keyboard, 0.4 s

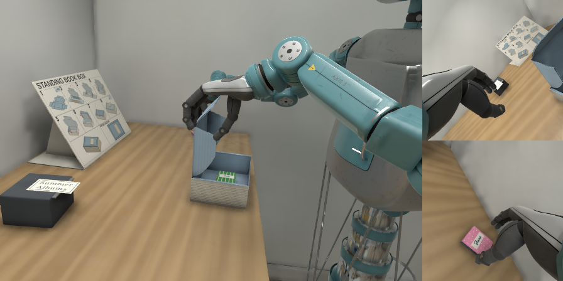R -11 369 1363, 0 100 0, -38 0 92, 78, tips 15 0 125, 21 93 125, 4 93 126. L 3 184 622, -30 95 10, 90 31 -29, 42, tips 15 -18 124, 21 -76 125, 4 -75 126. Base. Camera 439, 3 32 95, 100 -8 0

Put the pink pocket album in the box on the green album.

R> f41 w2 e1
